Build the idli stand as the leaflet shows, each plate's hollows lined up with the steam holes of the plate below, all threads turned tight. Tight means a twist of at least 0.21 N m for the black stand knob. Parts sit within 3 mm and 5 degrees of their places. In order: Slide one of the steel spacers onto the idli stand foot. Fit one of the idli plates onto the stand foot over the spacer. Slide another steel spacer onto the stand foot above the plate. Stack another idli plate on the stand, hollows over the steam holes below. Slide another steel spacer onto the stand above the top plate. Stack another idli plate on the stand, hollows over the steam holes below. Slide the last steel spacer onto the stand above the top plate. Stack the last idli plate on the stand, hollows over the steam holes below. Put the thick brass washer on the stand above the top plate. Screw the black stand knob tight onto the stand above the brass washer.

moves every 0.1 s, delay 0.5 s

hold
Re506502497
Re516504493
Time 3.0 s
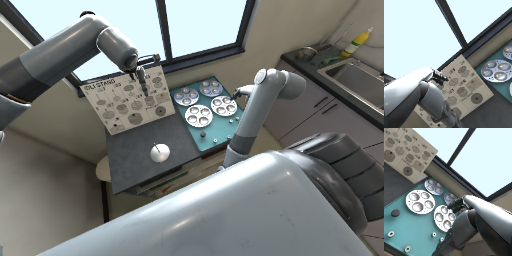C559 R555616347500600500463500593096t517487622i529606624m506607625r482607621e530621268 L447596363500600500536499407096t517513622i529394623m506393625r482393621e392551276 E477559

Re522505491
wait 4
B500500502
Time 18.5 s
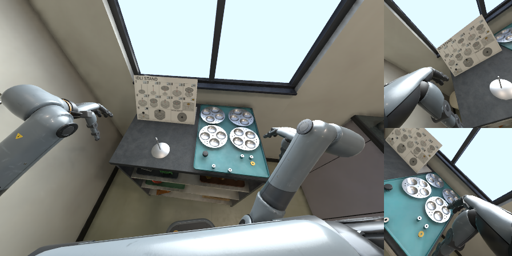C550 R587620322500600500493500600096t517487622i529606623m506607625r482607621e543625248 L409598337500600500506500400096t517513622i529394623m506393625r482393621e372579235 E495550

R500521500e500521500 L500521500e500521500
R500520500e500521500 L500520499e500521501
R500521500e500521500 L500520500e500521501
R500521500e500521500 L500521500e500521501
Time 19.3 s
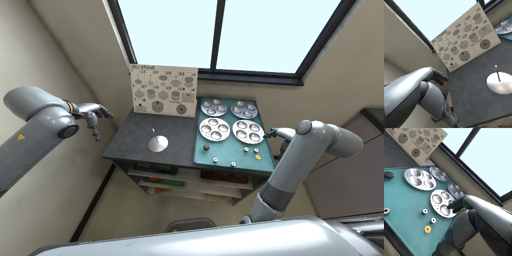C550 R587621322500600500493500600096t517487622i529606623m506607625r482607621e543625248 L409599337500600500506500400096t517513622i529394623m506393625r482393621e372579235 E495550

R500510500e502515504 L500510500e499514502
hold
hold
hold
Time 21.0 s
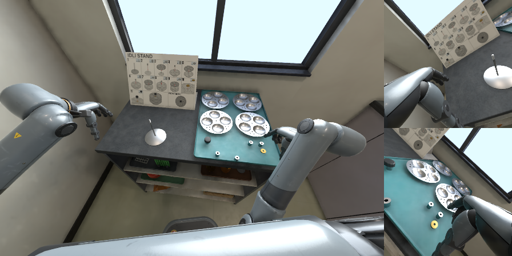C550 R587619322500600500493500600080t517487622i529606624m506562609r486563614e544625249 L409597337500600500506500400096t517513622i529394623m506393625r482393621e372579236 E495550

Lm500530495r502525501
Li500501500m500552475r505555485
Lm500551455r504558459
Lm500529459r502536450
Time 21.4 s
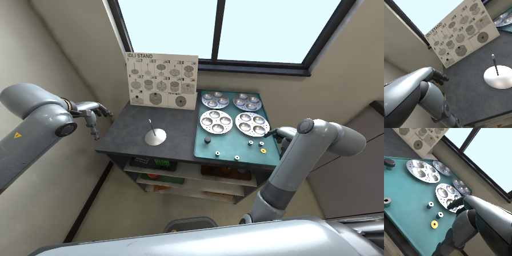C550 R587619322500600500493500600071t517487622i529605624m506544575r487539570e544625249 L409597337500600500506500400096t517513622i529394623m506393625r482393621e372579236 E495550

Lr500512466
Lm500501492
Lr500501494
R500500501500499501500t500503501i499492501 Lr500500496
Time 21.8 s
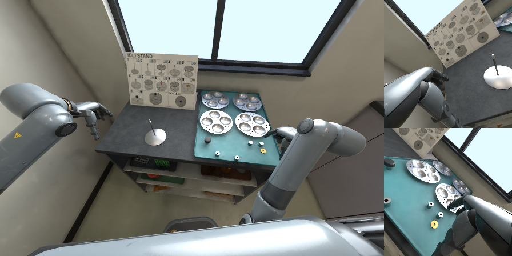C550 R587619322500600500493500600071t517487622i529605624m506543575r487540567e544625249 L409597337500600500506500400085t517513622i529395624m506427617r485423620e372579236 E495550

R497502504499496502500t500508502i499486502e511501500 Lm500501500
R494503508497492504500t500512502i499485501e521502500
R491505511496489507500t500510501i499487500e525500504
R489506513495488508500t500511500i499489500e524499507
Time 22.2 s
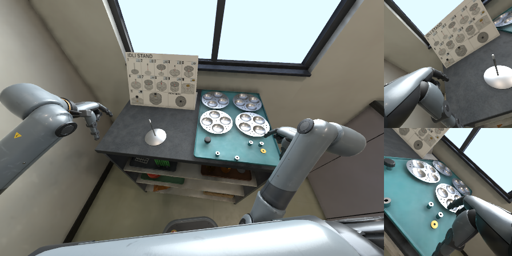C550 R587619322500600500493500600071t517487622i529605624m506543575r487540567e544625249 L409597337500600500506500400071t517513622i529395624m506456577r487460572e372579236 E495550

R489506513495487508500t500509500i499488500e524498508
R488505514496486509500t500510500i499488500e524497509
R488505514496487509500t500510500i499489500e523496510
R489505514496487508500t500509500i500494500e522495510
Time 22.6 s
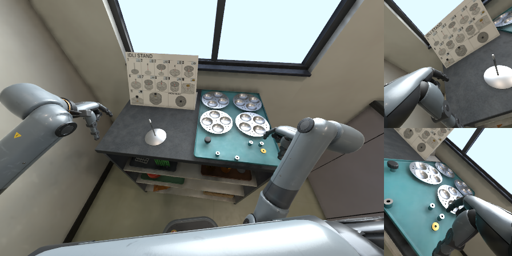C550 R585620323497600498487502599056t517495624i528592625m506543575r487540567e548625249 L409597337500600500506500400071t517513622i529395624m506456575r487460567e372579236 E495550

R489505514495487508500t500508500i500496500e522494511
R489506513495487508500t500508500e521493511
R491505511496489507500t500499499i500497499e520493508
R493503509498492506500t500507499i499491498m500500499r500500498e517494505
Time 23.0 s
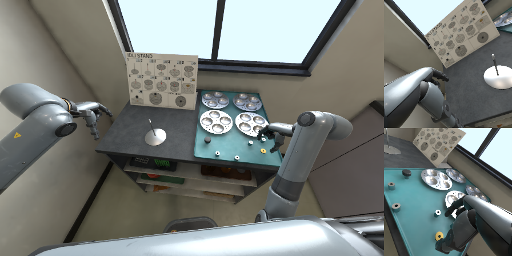C550 R580622329486598489468506594036t517507624i526576625m506543575r487540567e559624252 L409597337500600500506500400071t517513622i529395624m506457575r487460567e372579236 E495550

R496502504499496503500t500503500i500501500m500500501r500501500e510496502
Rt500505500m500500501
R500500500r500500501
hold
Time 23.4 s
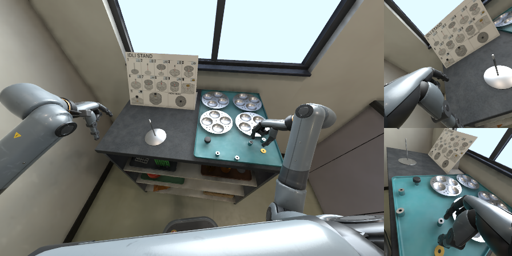C550 R575624334477595478449508586022t517518624i526569625m506543575r487540567e569621257 L409597337500600500506500400071t517513622i529395624m506457575r487460567e372579236 E495550

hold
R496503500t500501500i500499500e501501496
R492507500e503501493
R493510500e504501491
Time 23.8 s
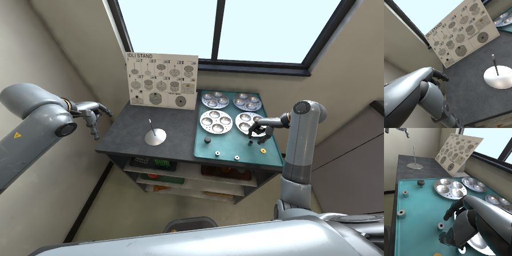C550 R573625337474593474442507581016t517522624i525566624m506543575r487540566e573620258 L409597337500600500506500400071t517513622i529395624m506457575r487460567e372579236 E495550

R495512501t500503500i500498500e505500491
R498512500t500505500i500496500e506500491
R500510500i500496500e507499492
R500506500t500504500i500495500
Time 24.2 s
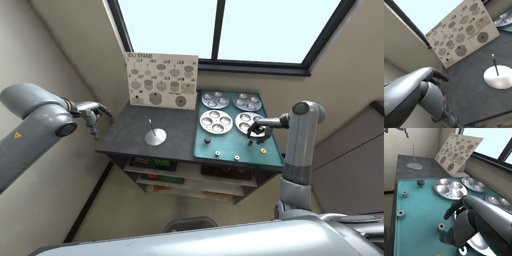C550 R572626337474593474442507581016t517524624i526569625m506543575r487540567e573620258 L409597337500600500506500400071t517513622i529395624m506457575r487460567e372579236 E495550

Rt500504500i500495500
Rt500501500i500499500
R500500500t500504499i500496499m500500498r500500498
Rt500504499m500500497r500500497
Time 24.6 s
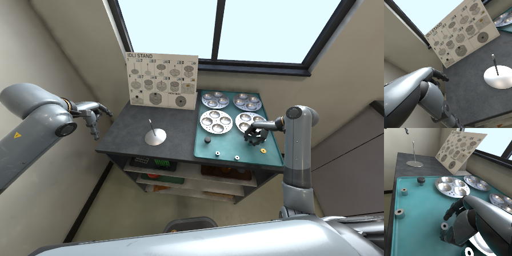C550 R570631337474593474442507581011t517527624i525566625m506543575r487540567e576620254 L409597337500600500506500400071t517513622i529395624m506457575r487460567e372579236 E495550

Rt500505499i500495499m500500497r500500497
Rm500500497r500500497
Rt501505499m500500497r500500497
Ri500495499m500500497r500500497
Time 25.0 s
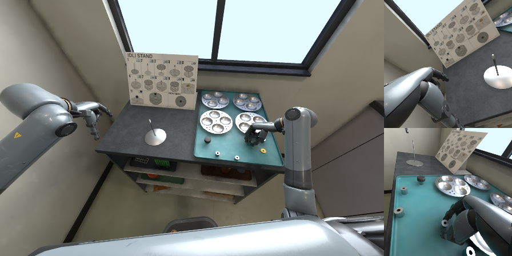C550 R570632337474593474442507581006t517530624i525562625m506543575r487540567e577620253 L409597337500600500506500400071t517513622i529395624m506457575r487460567e372579236 E495550

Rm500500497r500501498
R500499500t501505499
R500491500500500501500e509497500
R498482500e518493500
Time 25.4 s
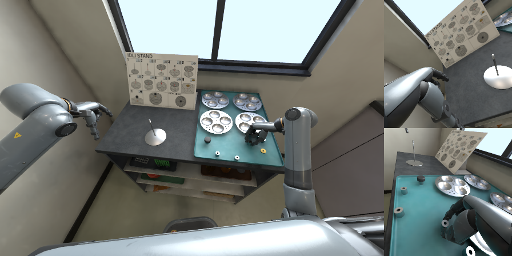C550 R570632337474593474442507582004t517531623i525560625m506544571r487540563e577620253 L409597337500600500506500400071t517513622i529395624m506457575r487460567e372579236 E495550

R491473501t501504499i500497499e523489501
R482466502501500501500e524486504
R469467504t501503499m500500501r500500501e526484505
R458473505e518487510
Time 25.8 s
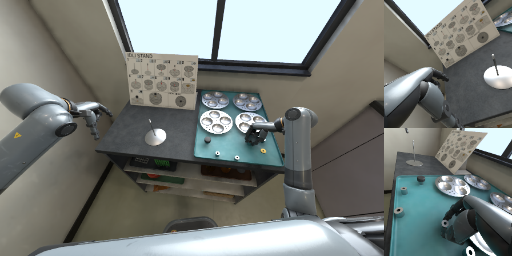C550 R570632337474593474442506581004t517531623i525560625m506544568r487541560e577620253 L409597337500600500506500400071t517513622i529395624m506457575r487460567e372579236 E495550

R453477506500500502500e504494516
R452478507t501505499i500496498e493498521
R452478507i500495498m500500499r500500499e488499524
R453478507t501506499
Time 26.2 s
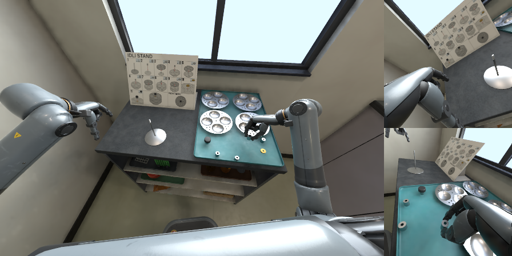C550 R565620338473593475442505582004t517532623i525560625m506544568r487541560e585616253 L409597337500600500506500400071t517513622i529395624m506457575r487460567e372579236 E495550

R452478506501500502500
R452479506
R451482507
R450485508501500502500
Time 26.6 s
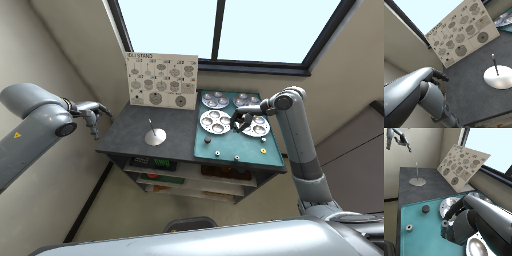C550 R545609341472593475442505581004t517531623i525560624m506544569r487541561e589612260 L409597337500600500506500400071t517513622i529395624m506457575r487460567e372579236 E495550

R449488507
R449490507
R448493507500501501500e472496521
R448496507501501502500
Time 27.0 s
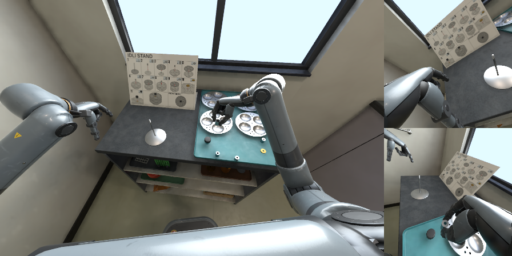C550 R524600345471592475442503581004t517532623i525560624m506544568r487541560e583610272 L409597337500600500506500400071t517513622i529395624m506457575r487460567e372579236 E495550

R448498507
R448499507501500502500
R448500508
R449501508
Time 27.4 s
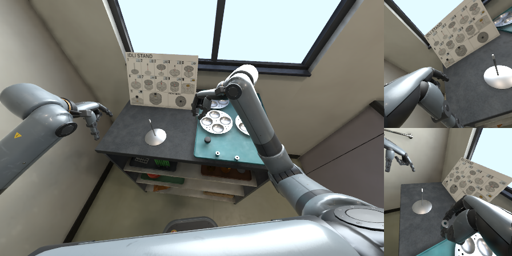C550 R502595349470592476442502581003t517532623i525560624m506544568r487541560e574607283 L409597337500600500506500400071t517513622i529395624m506457575r487460567e372579236 E495550

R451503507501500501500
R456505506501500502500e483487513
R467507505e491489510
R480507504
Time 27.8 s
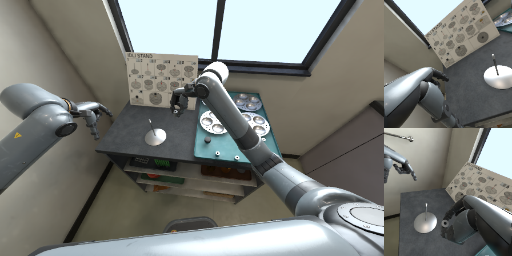C550 R479595352468592476442501581003t517532624i525560624m506544568r487541560e562605292 L409597337500600500506500400071t517513622i529395624m506457575r487460567e372579236 E495550

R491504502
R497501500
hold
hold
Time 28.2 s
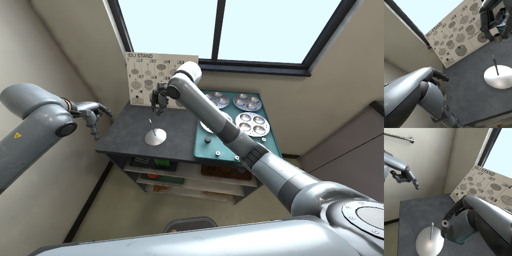C550 R459596355467591476441500581003t517532624i525560624m506544568r487541560e551599298 L409597337500600500506500400071t517513622i529395624m506457575r487460567e372579236 E495550

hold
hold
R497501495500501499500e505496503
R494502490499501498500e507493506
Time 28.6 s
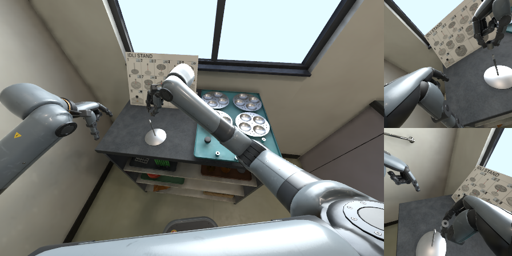C550 R455597356466591477442499581003t517532624i525560624m506544568r487541560e549598300 L409597337500600500506500400071t517513622i529395624m506457575r487460567e372579236 E495550

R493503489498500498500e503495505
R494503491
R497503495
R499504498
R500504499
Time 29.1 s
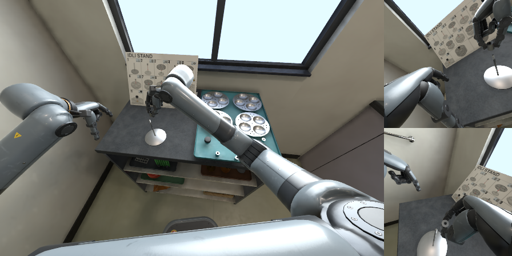C550 R454598355466591477442499582003t517532624i525560624m506544568r487541560e550597300 L409597337500600500506500400071t517513622i529395624m506457575r487460567e372579236 E495550

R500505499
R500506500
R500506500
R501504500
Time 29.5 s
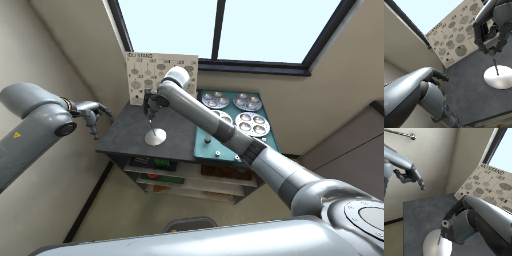C550 R452599352468591475442502582003t517532624i525560624m506544568r487541560e550596301 L409597337500600500506500400071t517513622i529395624m506457575r487460567e372579236 E495550

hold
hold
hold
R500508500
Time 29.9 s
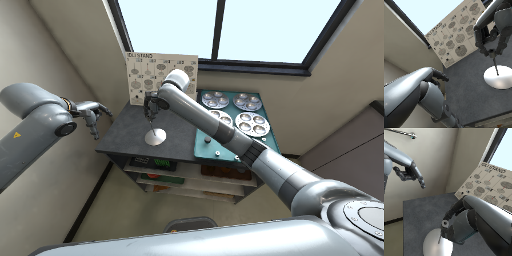C550 R452601352468591475442502581003t517532624i525560624m506544568r487541560e550597300 L409597337500600500506500400071t517513622i529395624m506457575r487460567e372579236 E495550

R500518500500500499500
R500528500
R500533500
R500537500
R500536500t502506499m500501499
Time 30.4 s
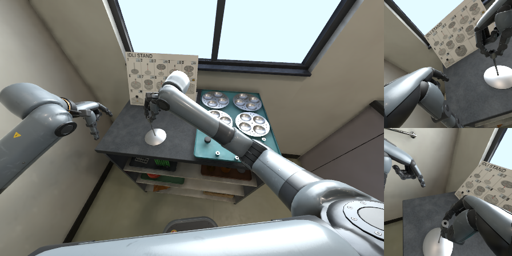C550 R452602352468591475442502581003t517532624i525560624m506544568r487541560e551597300 L409597337500600500506500400071t517513622i529395624m506457575r487460567e372579236 E495550

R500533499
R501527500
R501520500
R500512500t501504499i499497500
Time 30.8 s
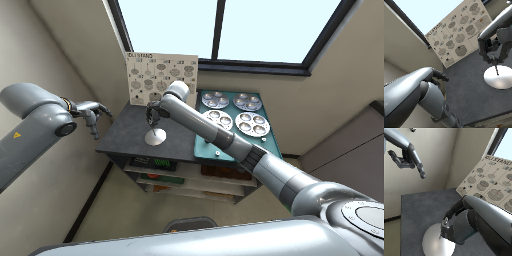C550 R452613352469592475442503581003t517532624i525560624m506544568r487541560e552601297 L409597337500600500506500400071t517513622i529395624m506457575r487460567e372579236 E495550

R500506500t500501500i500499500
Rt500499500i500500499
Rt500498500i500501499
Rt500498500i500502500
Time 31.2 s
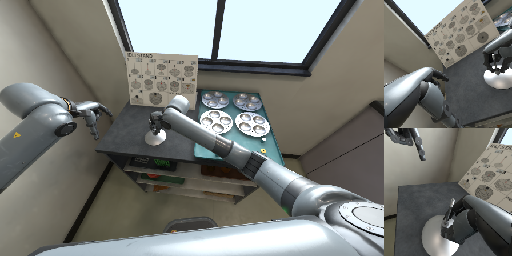C550 R452627352469592475442503581004t517532624i525560624m506545567r487541560e553605293 L409597337500600500506500400071t517513622i529395624m506457575r487460567e372579236 E495550

Rt500497500i500502500
Rt500495500i501503500
Rt499494500i500502500
hold
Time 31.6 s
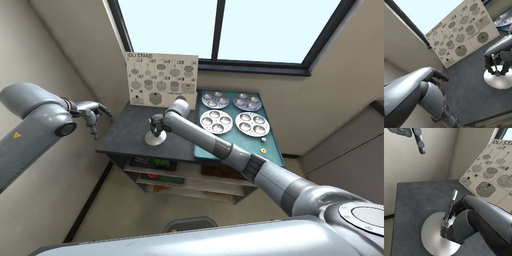C550 R452630352469592475442502582005t517531624i525561625m506545567r487541560e553606292 L409597337500600500506500400071t517513622i529395624m506457575r487460567e372579236 E495550

Rt500498500
Ri500501500m500499504r500499503
Rt500501500m500500505r500499505
Ri500501500m500500506
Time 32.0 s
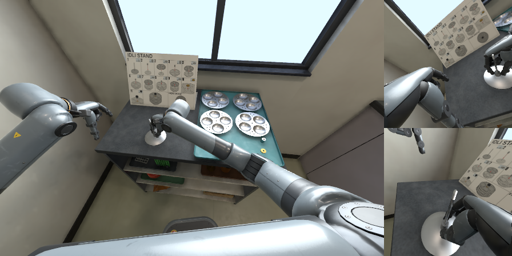C550 R452630352469592475442503582009t518529624i525564624m506545567r487541560e553606292 L409597337500600500506500400071t517513622i529395624m506457575r487460567e372579236 E495550

Rm500500504r500500503
Rr500500502
R500498500t500497500i501504501m500500501 L501499500
R502492503t500492500i501509501m500500501 L507498503500500499500
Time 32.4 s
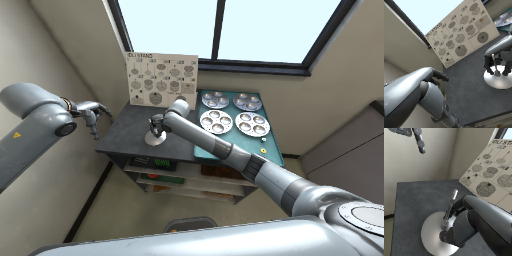C550 R452630352469592475442503582013t517525624i525565624m506544569r487540562e553606292 L409597337500600500506500400071t517513622i529395624m506457575r487460567e372579236 E495550

R506485507t500486500i501514500 L516497506
R514478513t500483500i502516500 L527495511500500498500
R523476517500501500500t500482500i502517500 L537494515500501497500
R536484516500506500500t500482500i502517500 L543495518500501496500
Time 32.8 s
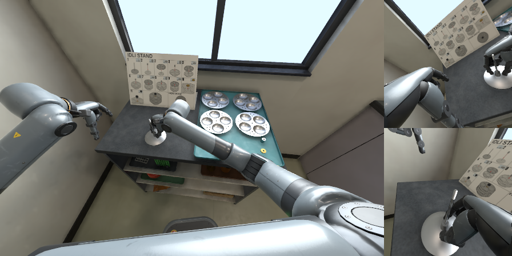C550 R452630352469592475442503582013t517526624i525566625m506544574r487540566e553606292 L409597337500600500506500400071t517513622i529395624m506457575r487460567e372579236 E495550

R547495512500511499500t500485499i501517499 L546497519500501495500
R553501509500513498500t500486498i501514498 L548499519500501495500
R555502508500513498500 L548500519500500496500
R555503508500513498500 L547502519500500496500
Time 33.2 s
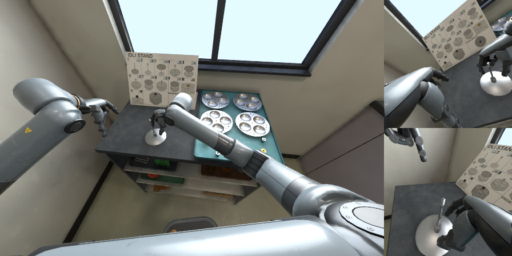C550 R456623356469592475442502582037t517510624i527583625m506544575r487540566e554604294 L418595340502600500506499400071t517513622i529395624m506457575r487460567e372578242 E495550

R554504508500513498500 L547505520501501495500
R554504508500513498500 L546509519501501495500
R554503508500513498500e528499481 L545512519501501495500
R554503508500513498500 L544515518501501495500
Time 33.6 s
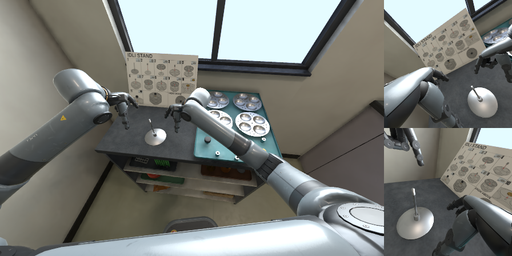C550 R476621360467592481456503590068t517489623i529604624m506544575r487540566e565605291 L438594348508600499504498400071t517513622i529395624m506457575r487460567e377580259 E495550

R554503508501513498500 L544519518500501495500
R553504508501513498500 L542523518500501496500
R553503508500513498500 L541525518501501496500
R553503509500513498500 L540526517501501495500
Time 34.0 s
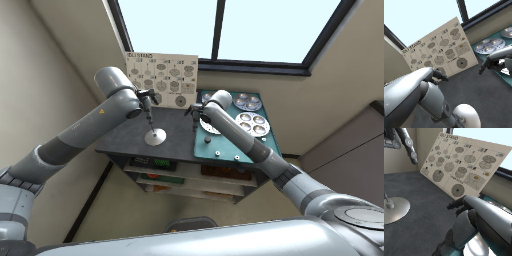C550 R500622363466593488475504597071t517487622i529606624m506544575r487540566e577607282 L459597356514599498503498400071t517513622i529395624m506457575r487460567e387584274 E495550

R553503508500513498500 L540527517501500495500
R551503508500512499500 L540526517501500495500
R547503507501511499500 L540526517500501495500
R536502506501509498500 L537525516500501496500
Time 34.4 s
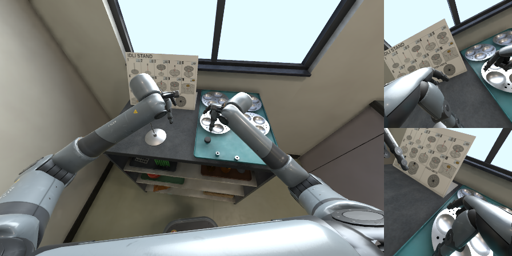C550 R523624367467594495494503600071t517487622i529606624m506544575r487540566e587607273 L478606363519598498501497400071t517513622i529395623m506457575r487460567e400589284 E495550

R524502504500506498500 L534523514501500496500
R512500502500503499500 L525518511501500497500
L516512508501500497500
L507506504
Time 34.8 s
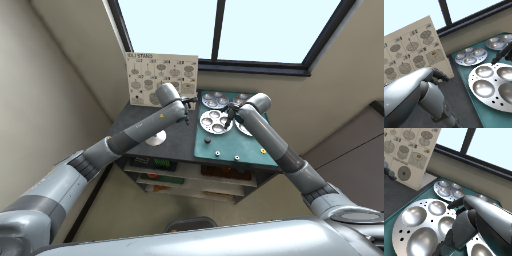C550 R546625370468595502513503599071t517487622i529606624m506544575r487540566e593606266 L496617370526597497500497400071t517513622i529395623m506457575r487460567e413593289 E495550

hold
L499500500500500500500
L499500500
hold
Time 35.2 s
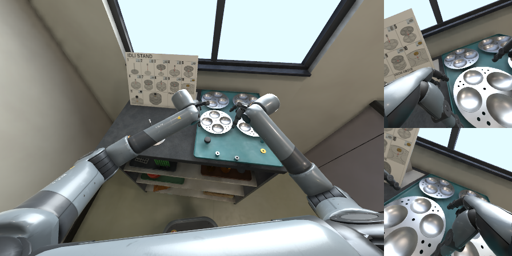C550 R555626371469595504520502598071t517487622i529606624m506544575r487540566e595605264 L509625374529596497499497400071t517513622i529395623m506457575r487460567e425595293 E495550

hold
hold
hold
hold
R500506499 L501506500e499499501
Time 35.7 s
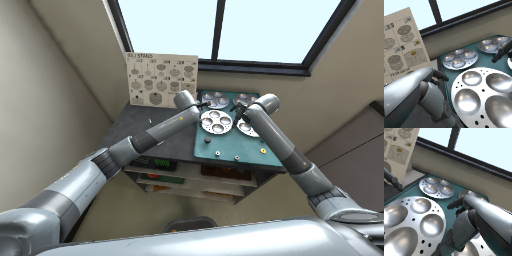C550 R555626371470595504520502598071t517487622i529606624m506544575r487540566e596605264 L511627375531595497499498400071t517513622i529395623m506457575r487460567e427595293 E495550

R500511499 L502511500
R500514500 L501513501
R500512500 L501514501
R500511500 L501513500
R500509500 L501510500
R497506500 L503505500
R494502500t500509502i499493502 L505502499t500497501i499508502
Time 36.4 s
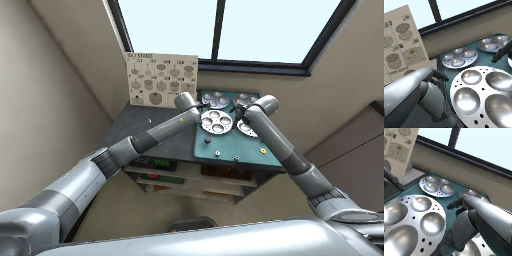C550 R555628371470595504520502598071t517487622i529606624m506544575r487540566e595606263 L511629376531595497499498400071t517513622i529395623m506457575r487460567e427595293 E495550

R494500500 L506501499t500495502
R495500501t500509502i499493502m500500498r500500498 L506501499
Rt501507502m500500497r500500497 Lt502498501m500500499
Ri500495501m500500497r500500497 L505502499t503496502i499506502m500500497r500500498
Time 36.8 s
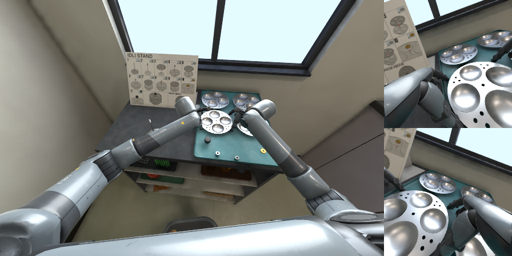C550 R555633371470595504520502598071t517487622i529606624m506544575r487540566e595607262 L512634376531595497499498400071t517513622i529395623m506457575r487460567e428597292 E495550

Rm500500497r500500497 Lr500500497
R498500500m500500497r500501498 L505501499t504495502m500500497r500500497
R498498500 L505499499m500500497r500500497
R498495501 L505497499
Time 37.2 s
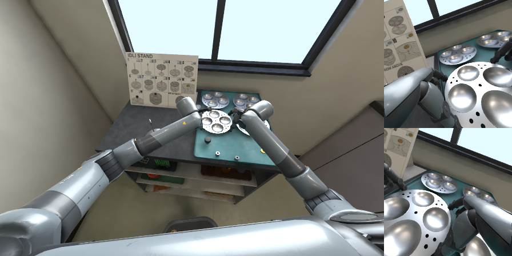C550 R553634372470595504520502598064t515492623i529601625m506544574r487540566e594608263 L513634376530595497499498400069t514513622i529398624m506457575r487460567e429597292 E495550

R497491501 L504492499
R497488500 L504488499m500500499r500499499
R497491500 L503490498
hold
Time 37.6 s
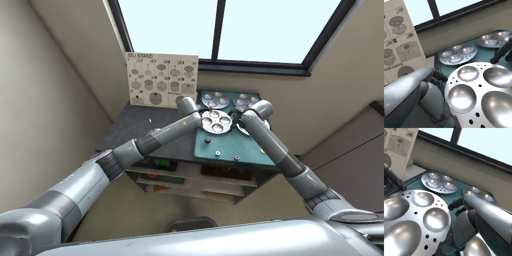C550 R553634372470595504521502598063t514492623i528600625m506544570r487541562e594608263 L513634376530595498500498400069t514513621i529399625m506456572r487460564e429597292 E495550

hold
R497499500
R497498500 L504498499
R497492500500499501500 L504493498500500499500
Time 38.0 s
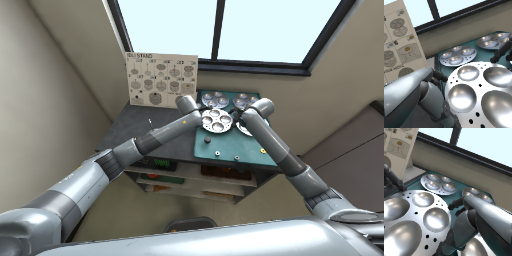C550 R553631371470595504521502598063t513493623i528600625m506544569r487541562e594607263 L513632376530595498500498400068t514512622i529399625m506456570r487460562e429596293 E495550

R496486500500498501500 L503486497500499499500
R495477501501497500500 L501477496500498500500
R492470501501496500500e505490512 L498470495500497500500
R486466500500495500500 L492466493500497500500e490492504
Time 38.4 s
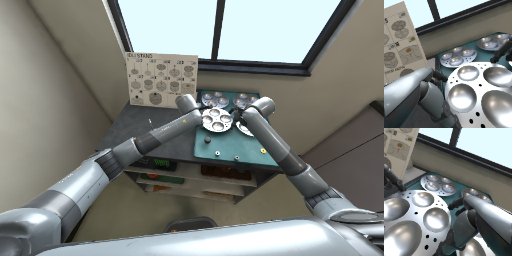C550 R553630371470595504521502598063t513493623i528600625m506544569r487541562e594607263 L513631376530595498500498400068t515512622i529399625m506456569r487459562e429596293 E495550

R479467497500495500500 L485466490500496500500e485492502
R470470495500494501500 L476469487500496500500
R463474493500494501500 L470474485499496499500
R459478492500495500500 L466477484499496499500
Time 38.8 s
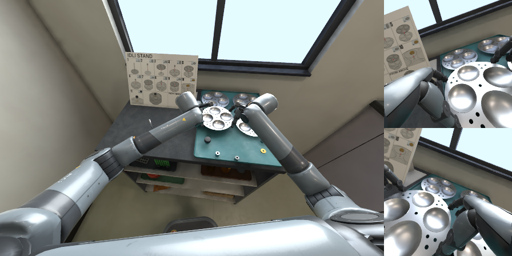C550 R553625372470595504519502598062t513493623i529601625m506544569r487541562e595605265 L513626375531595498502498400068t515512622i529399625m506456569r487459562e429595293 E495550

R458479491500495500500 L465479483500496500500
R458480491500494501500 L465480483500496500500
R458481491500494501500 L465481484500496500500
R457483491500495500500 L464483484499496500500e475497486
